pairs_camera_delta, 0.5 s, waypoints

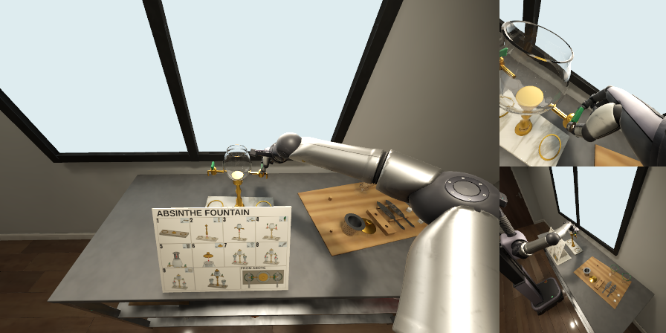R 48 5 623, -28 71 64, 5 -66 75, 16, tips 14 20 104, 12 58 105, 5 38 53, -8 36 47. Base. Head 0 41. Camera 688, 0 -76 -66

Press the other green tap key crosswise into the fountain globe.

position x=-2 y=-6 z=-2 rotation rx=+0.0 ry=+0.6 rz=-2.6 grip=+4 thumb thumb_x=+0 thumb_y=-3 thumb_z=+0 index index_x=+0 index_y=+3 index_z=+0 middle middle_x=+0 middle_y=+0 middle_z=+0 ring ring_x=+0 ring_y=+0 ring_z=+0 | base forward=+0 left=+0 turn_left=+0.0
